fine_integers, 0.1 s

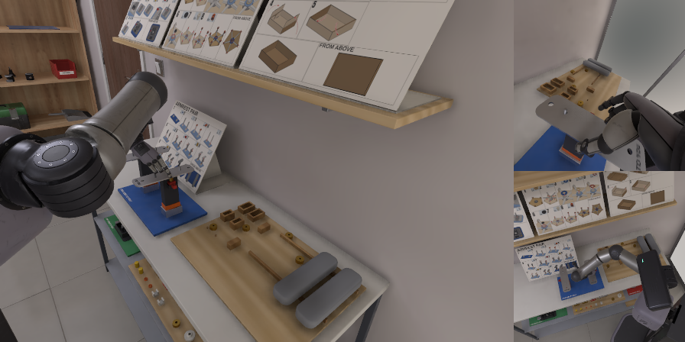R 514 -101 188, 34 -32 -88, -69 -72 0, 43, tips 13 1 105, 13 78 106, 6 36 61, -8 33 54. Base. Camera -292 -486 655, 88 9 -47, 13 -99 5
51381,-10121,18757,26839,-10744,6669,4310,1252,126,10473,1262,7829,10565,569,3564,6066,-844,3293,5388,0,0,0

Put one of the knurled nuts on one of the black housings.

51370,-10055,20161,26844,-10750,6656,4554,1254,-78,10452,1265,7947,10544,522,3620,6217,-847,3315,5550,2,3,-1
